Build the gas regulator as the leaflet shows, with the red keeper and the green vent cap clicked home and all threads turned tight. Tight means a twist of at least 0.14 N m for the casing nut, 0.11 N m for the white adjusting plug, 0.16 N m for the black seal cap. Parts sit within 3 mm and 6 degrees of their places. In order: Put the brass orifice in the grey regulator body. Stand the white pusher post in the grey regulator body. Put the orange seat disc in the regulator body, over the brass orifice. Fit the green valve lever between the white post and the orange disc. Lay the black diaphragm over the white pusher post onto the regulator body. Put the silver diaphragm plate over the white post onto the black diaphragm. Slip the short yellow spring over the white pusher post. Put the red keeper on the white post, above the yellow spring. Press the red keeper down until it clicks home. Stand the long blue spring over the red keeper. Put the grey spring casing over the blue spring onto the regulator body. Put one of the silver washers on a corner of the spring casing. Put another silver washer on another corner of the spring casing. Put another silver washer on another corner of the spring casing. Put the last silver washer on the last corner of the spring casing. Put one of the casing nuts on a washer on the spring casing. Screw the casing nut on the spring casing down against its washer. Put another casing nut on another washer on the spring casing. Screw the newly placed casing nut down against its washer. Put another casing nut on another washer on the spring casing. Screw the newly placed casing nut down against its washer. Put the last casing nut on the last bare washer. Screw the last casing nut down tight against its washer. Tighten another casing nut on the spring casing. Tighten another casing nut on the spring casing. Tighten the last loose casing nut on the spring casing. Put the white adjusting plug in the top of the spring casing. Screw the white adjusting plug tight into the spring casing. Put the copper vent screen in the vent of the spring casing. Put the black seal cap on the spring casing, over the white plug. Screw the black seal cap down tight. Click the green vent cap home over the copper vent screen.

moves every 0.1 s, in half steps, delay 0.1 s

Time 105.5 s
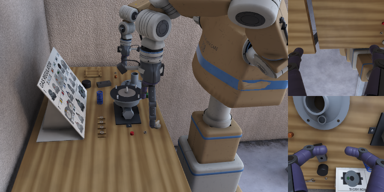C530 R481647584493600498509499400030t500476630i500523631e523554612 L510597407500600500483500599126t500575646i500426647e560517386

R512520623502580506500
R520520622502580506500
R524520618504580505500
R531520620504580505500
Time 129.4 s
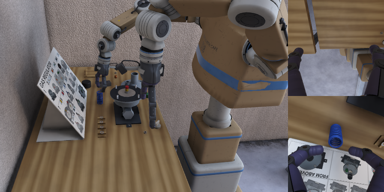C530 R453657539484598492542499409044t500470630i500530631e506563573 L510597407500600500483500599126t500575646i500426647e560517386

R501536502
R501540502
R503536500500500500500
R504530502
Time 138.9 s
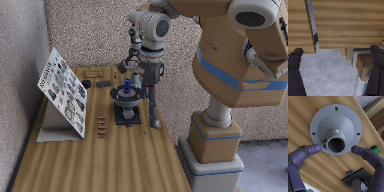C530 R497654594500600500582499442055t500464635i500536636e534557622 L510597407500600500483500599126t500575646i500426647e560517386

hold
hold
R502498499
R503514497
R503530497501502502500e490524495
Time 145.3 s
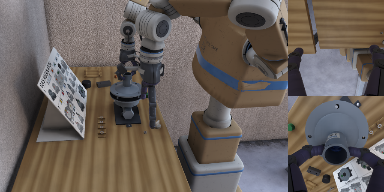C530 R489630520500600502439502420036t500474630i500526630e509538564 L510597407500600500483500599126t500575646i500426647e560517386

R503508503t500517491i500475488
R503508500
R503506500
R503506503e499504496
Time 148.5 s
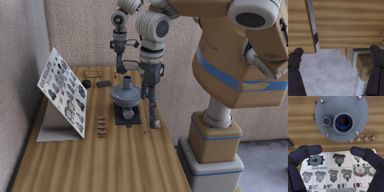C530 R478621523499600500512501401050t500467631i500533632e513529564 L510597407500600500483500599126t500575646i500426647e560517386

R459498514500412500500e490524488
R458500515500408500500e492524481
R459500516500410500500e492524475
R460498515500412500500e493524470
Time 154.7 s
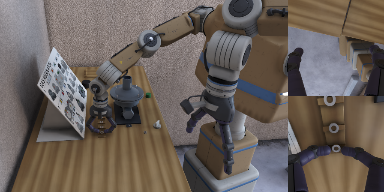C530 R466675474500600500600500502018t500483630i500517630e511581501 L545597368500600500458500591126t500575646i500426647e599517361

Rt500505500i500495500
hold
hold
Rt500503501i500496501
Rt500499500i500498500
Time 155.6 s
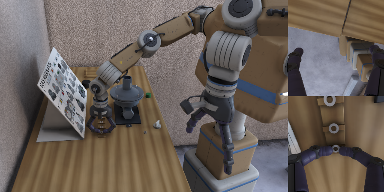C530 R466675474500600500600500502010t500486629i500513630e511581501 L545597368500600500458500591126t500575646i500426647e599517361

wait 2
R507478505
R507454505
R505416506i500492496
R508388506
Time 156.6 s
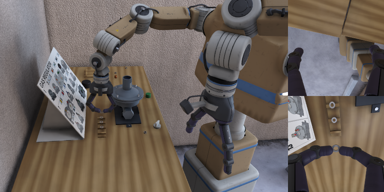C530 R467645475499600499600501502010t500487630i500513630e501556514 L545597368500600500458500591126t500575646i500426647e599517361

R550412586500514497500e498418603
R559438604500518497500e508432614
R564464613502520496500e513460617
R567478616502520496500e517484619
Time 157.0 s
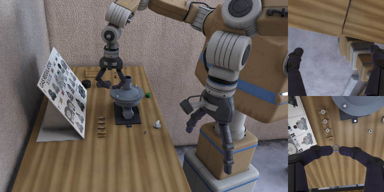C530 R476626491498600499600502492010t500487630i500513630e501539538 L545597368500600500458500591126t500575646i500426647e599517361

R565484618500520497500e529488617
R568488621500522497500e541490617
R568496615502522496500
R565512610502520496500
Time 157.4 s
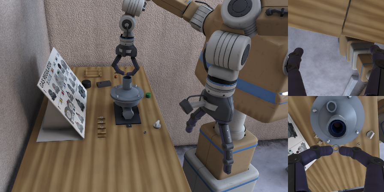C530 R490623516498600498597501477010t500487630i500513630e508535565 L545597369500600500458500591126t500575646i500426647e599517361

R549552582503514497500
R531584549503510497500
R517580523
R508556506
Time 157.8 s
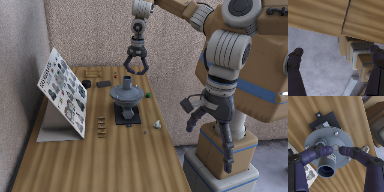C530 R500633534500600499594500467010t500487630i500513630e514545581 L545597369500600500458500591126t500575646i500426647e598517361

R504524502
R503506500
hold
hold
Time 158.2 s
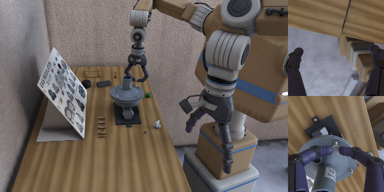C530 R500641535500600500594500466010t500487630i500513630e513549581 L545597369500600500458500591126t500575646i500426647e598517361

hold
hold
R503496497
R500496494
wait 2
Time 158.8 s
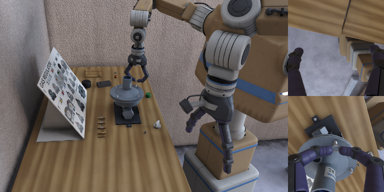C530 R500641534500600500594500466010t500487630i500513630e513548581 L545597369500600500458500591126t500575646i500426647e598517361

hold
R503500500
R503504500
R502508499
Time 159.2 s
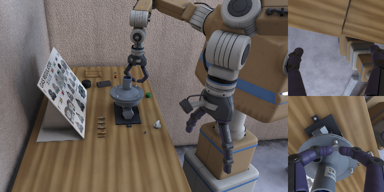C530 R500641534500600500594500466010t500487630i500513630e512548580 L545597369500600500458500591126t500575646i500426647e598517361

R502508499
R503508500
R503508500
R503510500
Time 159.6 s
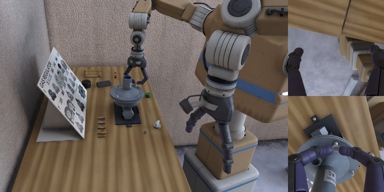C530 R500644534500600500594500466010t500487630i500513630e512549580 L545597369500600500458500591126t500575646i500426647e598517361

R503510500501500502500
R503508500
R503506500
R503508500
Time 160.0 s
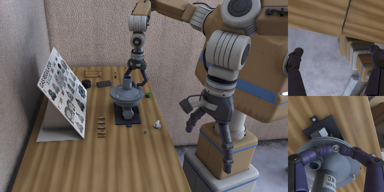C530 R500646534500600500594500466010t500487630i500513630e511551579 L545597369500600500458500591126t500575646i500426647e598517361

R503508500
R502504499
R502500499
R503496500
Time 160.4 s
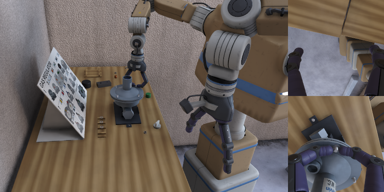C530 R500648534500600500594500466010t500486630i500513630e511551579 L545597369500600500458500591126t500575646i500426647e598517361

R503496500
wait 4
Rt500503498i500494497
R502498499t500501500i500499500
Rt500498500i500502500
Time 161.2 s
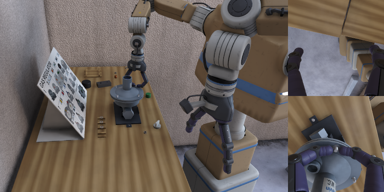C530 R500648534500600500594500466010t500486630i500513630e511551579 L545597369500600500458500591126t500575646i500426647e598517361

Rt500496500i500504500
hold
hold
hold
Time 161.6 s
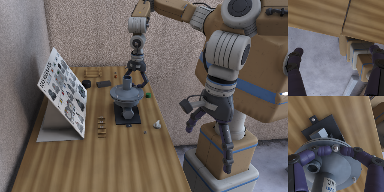C530 R500648534500600500594500466015t500483630i500515630e511552579 L545597369500600500458500591126t500575646i500426647e598517361

hold
R503492500
R504474505
R505448509497498500500
R510416518
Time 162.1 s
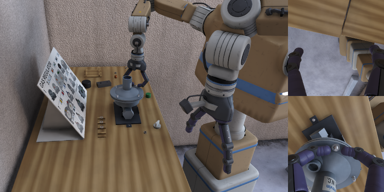C530 R500646534500600500594500466017t500482630i500516630e511551580 L545597369500600500458500591126t500575646i500426647e598517361

R506402510500496500500
R482416473503490500500
R456440432502484499500e462444424
R437470404502480499500
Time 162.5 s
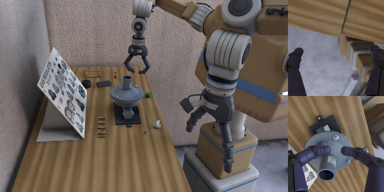C530 R499628534499600499595501470017t500482630i500516630e515544583 L545597369500600500458500591126t500575646i500426647e598517361

R431492393500480500500
R432502392498480501500
R433506397498480501500
R433512397498480501500
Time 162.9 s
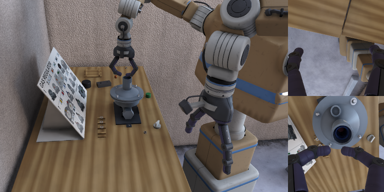C530 R484625512501600500599499484017t500482630i500516630e505538559 L544597368500600500458500591126t500575646i500426647e598517361

R433524397500480503500
R442550407500482503500e491536374
R451578424498486504500
R465602449498490504500
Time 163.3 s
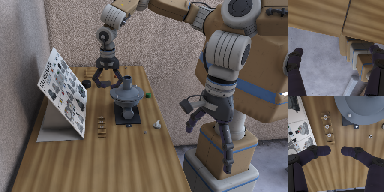C530 R470632491501600500600499498017t500482630i500516630e500542532 L545597368500600500458500591126t500575646i500426647e599517361

R481616474
R492622491
R499610498e508598469
R503584503e510582478
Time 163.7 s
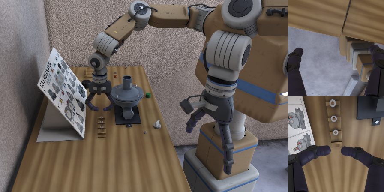C530 R464655482501600500600499503017t500482630i500516630e500560517 L545597368500600500458500591126t500575646i500426647e599517361

R504554507498500501500
R501524504
hold
hold
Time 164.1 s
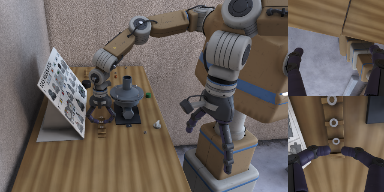C530 R464668482501600499600499503017t500482630i500516630e502571514 L545597368500600500458500591126t500575646i500426647e599517361

hold
hold
R504496505
R506496508
R506498508
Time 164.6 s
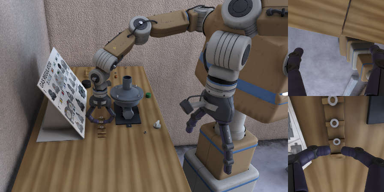C530 R464668483500600499600500503017t500482630i500516630e502571514 L545597368500600500458500591126t500575646i500426647e599517361

hold
hold
hold
R504512502501500502500
R503528503503502500500
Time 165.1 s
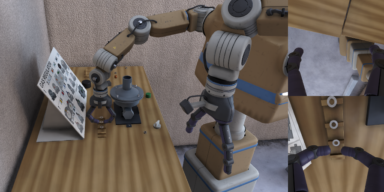C530 R464669483500600499600500503017t500482630i500516630e502571515 L545597368500600500458500591126t500575646i500426647e599517361

R503528503
R504518502
R504508505
hold
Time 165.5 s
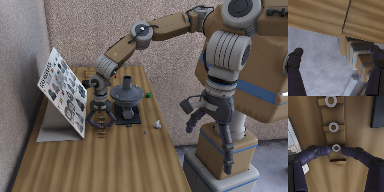C530 R464674483500600500600500502017t500482630i500516630e504576512 L545597368500600500458500591126t500575646i500426647e599517361

hold
Rt500500501i500501501
Rt500506501i500496501
hold
Ri500495500
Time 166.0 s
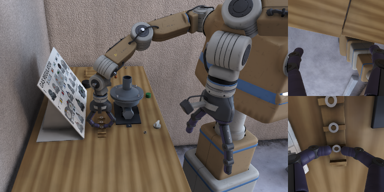C530 R464674483500600500600500502013t500486630i500515630e504576511 L545597368500600500458500591126t500575646i500426647e599517361

Rt500503500i500495500
Rt500499499i500498499
Rt500501498i500495497
Rt500503497i500492496
Ri500493497
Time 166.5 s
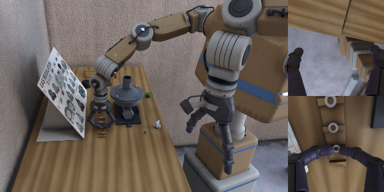C530 R464675483500600500600500502009t500487629i500513630e504576511 L545597368500600500458500591126t500575646i500426647e599517361

Rt500504498
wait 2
R504478502
R502452506498498501500
R497422524498492501500
R488402547499484498500
